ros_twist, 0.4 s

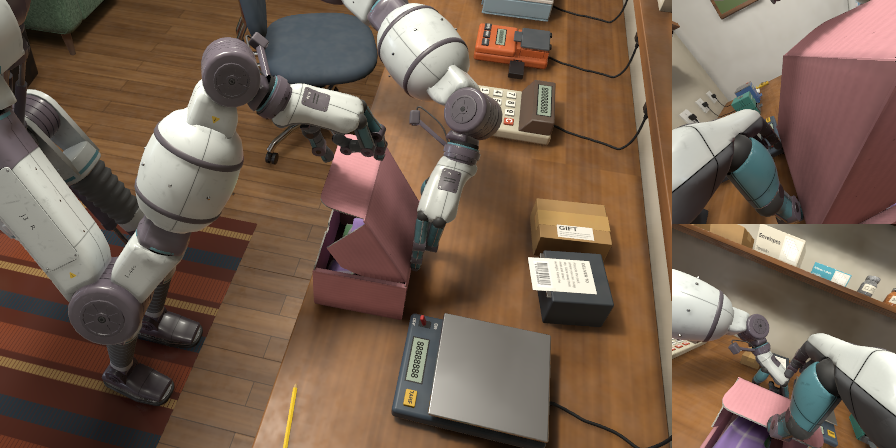R 638 -24 1056, 24 23 -94, 97 5 25, 45, tips 21 13 153, 21 102 154, 9 54 93. L 772 -5 853, -13 -11 -98, -6 99 -11, 63, tips 21 -1 153, 21 -115 155, 9 -54 91. Base. Camera 835 -764 1743, -19 63 -75, 96 29 0

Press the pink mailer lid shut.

right_twist: {linear: {x: 0.048, y: 0.006, z: -0.014}, angular: {x: -0.07, y: -0.02, z: -0.02}}
right_gripper: {position: 0.044}
right_thumb: {thumb_x: 0.000, thumb_y: -0.003, thumb_z: 0.000}
right_index: {index_x: 0.000, index_y: 0.004, index_z: 0.000}
right_middle: {middle_x: 0.000, middle_y: 0.000, middle_z: -0.001}
left_twist: {linear: {x: 0.000, y: 0.000, z: 0.000}, angular: {x: 0.00, y: 0.00, z: 0.00}}
left_gripper: {position: 0.063}
left_thumb: {thumb_x: 0.000, thumb_y: 0.000, thumb_z: 0.000}
left_index: {index_x: 0.000, index_y: 0.000, index_z: 0.000}
left_middle: {middle_x: 0.000, middle_y: 0.000, middle_z: 0.000}
cmd_vel: {linear: {x: 0.000, y: 0.000}, angular: {z: 0.000}}
